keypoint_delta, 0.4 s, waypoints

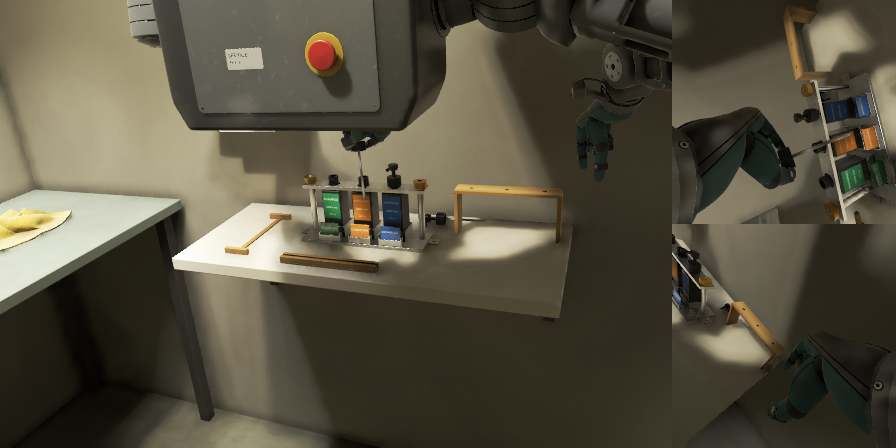R 418 343 988, -1 100 -1, 4 1 100, 37, tips 15 11 124, 15 83 125, 7 44 74, -10 40 65. L 16 314 1182, -39 61 69, -91 -11 -41, 13, tips 15 -27 124, 15 -66 125, 6 -44 63, -10 -42 56. Base. Camera 545, -4 38 92, 100 10 0

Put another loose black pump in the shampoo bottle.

R500500500499500496499500505t500500500i500500500m500500500r500500499 L464489557484443525458436520t502482495i503517494m500500500r500500500 B500500500
